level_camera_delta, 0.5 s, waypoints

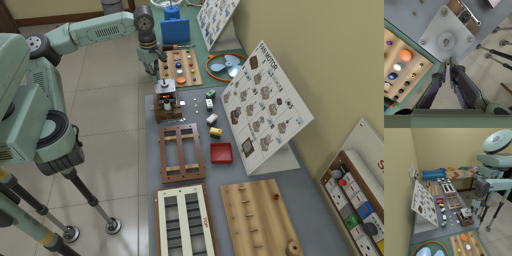R -178 638 844, 0 100 0, -65 0 -76, 7. Base. Camera 770, -3 75 66, 100 4 0

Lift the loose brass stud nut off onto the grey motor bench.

R499500493499373499498 B500501500
